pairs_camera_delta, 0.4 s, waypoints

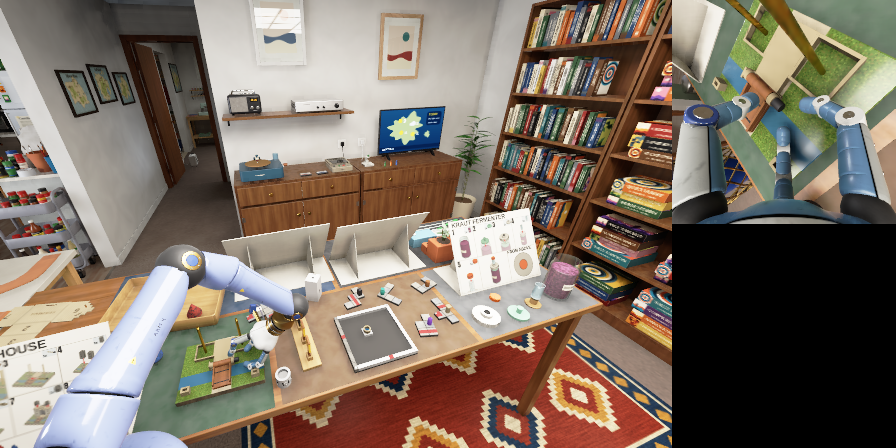R -284 404 863, -68 68 29, 69 45 57, 47, tips 0 -40 147, 25 14 147, -23 12 146. Base. Camera 801, -2 -88 -47

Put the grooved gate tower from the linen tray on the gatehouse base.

position x=+9 y=-29 z=-13 rotation rx=+0.0 ry=+0.0 rz=+0.0 grip=-5 thumb thumb_x=+0 thumb_y=+7 thumb_z=+0 index index_x=+1 index_y=+0 index_z=-1 middle middle_x=-3 middle_y=+3 middle_z=+1 | base forward=+0 left=+0 turn_left=+0.0
